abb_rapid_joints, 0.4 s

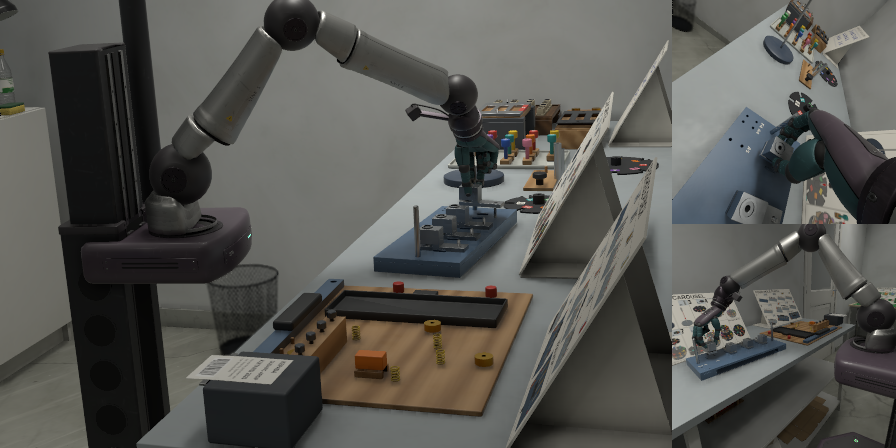R joints -6 41 19 79 27 45 -74, 580 278 92, 0 0 -100, 24 97 0, 22, tips 15 29 124, 23 66 125, 6 66 125, -10 43 56, -22 42 51. Torso joints 577. Base. Camera 717 -1793 568, -19 95 -25, 98 18 -6
MoveAbsJ [-5.5,40.6,19.2,78.5,26.7,44.7,-74.3], vmax, fine, tool0;
g_MoveTo 22.1;
Set_thumb [14.9,29.0,124.0];
Set_index [23.0,66.1,125.2];
Set_middle [5.7,66.1,124.9];
Set_ring [-9.8,43.2,56.0];
Set_little [-22.0,41.7,50.6];
Set_torso [576.7];
Set_base [0.0,0.0,0.0];

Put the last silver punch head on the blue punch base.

MoveAbsJ [-4.4,39.8,20.4,80.3,27.5,43.4,-76.7], vmax, fine, tool0;
g_MoveTo 7.6;
Set_thumb [18.0,56.2,113.2];
Set_index [21.7,52.1,121.0];
Set_middle [5.3,52.0,119.0];
Set_ring [-10.0,42.6,55.8];
Set_little [-21.4,41.7,51.3];
